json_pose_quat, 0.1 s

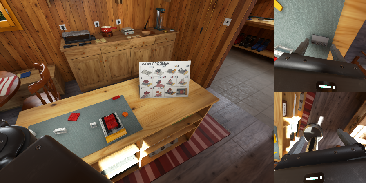R 459 -306 381, 0 0 -100, 0 -100 0, 110. L 56 669 59, 0 0 -100, -76 65 0, 73. Base. Head 28 42. Camera 124 39 690, 66 35 -67, 47 -88 0
{"right": {"position": [0.459, -0.306, 0.381], "rotation": [0.000, -1.000, 0.000, 0.000], "gripper": 0.110}, "left": {"position": [0.056, 0.669, 0.059], "rotation": [0.002, -0.419, 0.908, 0.000], "gripper": 0.073}, "base": [0.000, 0.000, 0.000], "head": [0.488, 0.732]}

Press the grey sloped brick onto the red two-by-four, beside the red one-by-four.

{"right": {"position": [0.460, -0.305, 0.381]}, "left": {"position": [0.058, 0.670, 0.040], "rotation": [0.001, -0.423, 0.906, 0.000]}, "head": [0.486, 0.732]}
